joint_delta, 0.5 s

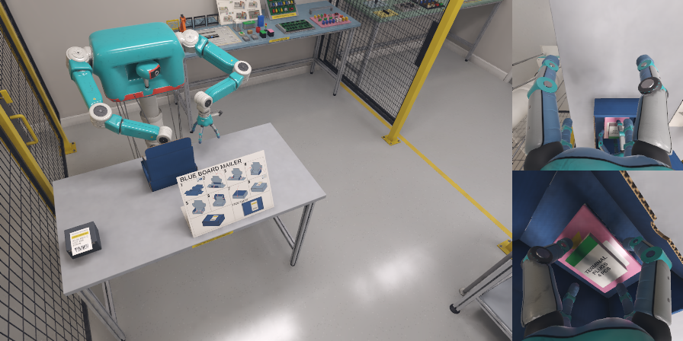R joints 66 11 -81 63 69 -74 -24, 462 -18 903, 2 -1 -100, 0 100 -1, 91, tips 0 -53 123, 53 0 123, 0 52 123, -53 0 123. L joints 54 51 -65 113 -110 88 115, 389 210 1002, -1 0 -100, 70 71 -1, 126, tips 0 73 123, 72 0 124, 0 -72 124, -73 0 123. Torso joints 612. Base. Camera 1692 -203 2185, -59 34 -74, 44 89 5

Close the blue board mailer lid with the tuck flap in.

R528593530720511415614501t500500500i500500500m500500500r500500500 Lt500500500i500500500m500500500r500500500 B500500500
